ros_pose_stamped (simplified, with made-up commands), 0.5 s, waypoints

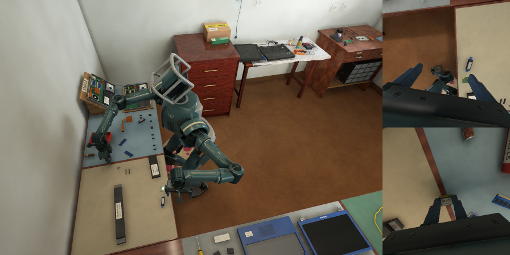R 550 -19 47, 0 0 -100, -35 -94 0, 29. L 265 459 142, -1 0 -100, 83 -56 -1, 110. Base. Camera 434 920 1228, -31 -59 -75, -88 47 0
right_pose: {position: {x: 0.5503, y: -0.0192, z: 0.0470}, orientation: {x: 0.984, y: -0.179, z: 0.002, w: 0.000}}
right_gripper: {position: 0.0293}
left_pose: {position: {x: 0.2647, y: 0.4594, z: 0.1418}, orientation: {x: -0.884, y: -0.468, z: 0.005, w: 0.001}}
left_gripper: {position: 0.1100}
base: {forward: 0.0000, left: 0.0000, turn_left: 0.000}

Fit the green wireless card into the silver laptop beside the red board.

right_pose: {position: {x: 0.4635, y: -0.2079, z: 0.0622}, orientation: {x: 0.986, y: -0.167, z: 0.000, w: 0.002}}
right_gripper: {position: 0.0271}
left_pose: {position: {x: 0.2649, y: 0.4593, z: 0.1418}, orientation: {x: -0.884, y: -0.468, z: 0.005, w: 0.001}}
